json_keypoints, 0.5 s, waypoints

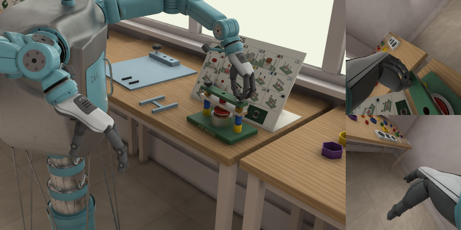R 270 -479 258, 0 0 -100, 96 -29 0, 96, tips 15 -12 123, 21 106 124, 4 106 125. L 583 115 162, 1 -1 -100, -67 74 -1, 23, tips 17 -27 124, 24 -64 125, 6 -65 125. Base. Camera 496 -1176 710, -10 89 -44, 99 11 1
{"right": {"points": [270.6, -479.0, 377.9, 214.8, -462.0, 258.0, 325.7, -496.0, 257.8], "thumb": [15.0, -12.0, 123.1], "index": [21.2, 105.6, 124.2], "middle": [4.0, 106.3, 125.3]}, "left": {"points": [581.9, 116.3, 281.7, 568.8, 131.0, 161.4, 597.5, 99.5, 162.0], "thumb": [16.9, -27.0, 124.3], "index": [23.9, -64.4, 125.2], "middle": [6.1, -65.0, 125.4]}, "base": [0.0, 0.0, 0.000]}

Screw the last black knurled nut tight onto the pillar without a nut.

{"right": {"points": [270.8, -478.9, 378.0, 215.0, -461.9, 258.2, 325.9, -496.0, 257.9]}, "left": {"points": [585.7, 118.2, 280.7, 585.6, 130.7, 160.5, 583.5, 102.8, 160.8], "thumb": [14.9, -42.9, 119.3], "index": [22.9, -58.1, 124.0], "middle": [6.1, -57.7, 123.0]}, "base": [0.1, 0.0, 0.000]}
